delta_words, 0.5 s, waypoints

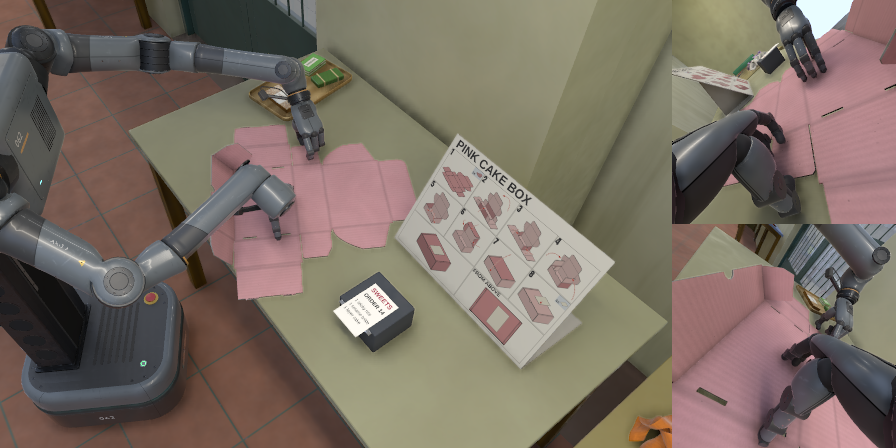R -145 1092 919, 3 100 3, -5 -3 100, 96, tips 16 -11 122, 29 102 125, 6 103 123, -18 103 121. L -79 1104 1166, 6 99 -10, -45 11 89, 30, tips 16 -14 108, 27 -77 109, 6 -44 75, -13 -40 67. Base. Camera 1107, 0 77 63, 100 0 0

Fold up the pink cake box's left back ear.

R left 5 down 23 near 3 tipnear 2 ccw 1 tipleft 1 close 2t501505502i500500500m500499502r500500500 L right 4 up 34 near 16 tipaway 0 close 4t502496499i500500500m500500500r500500499 B500500499
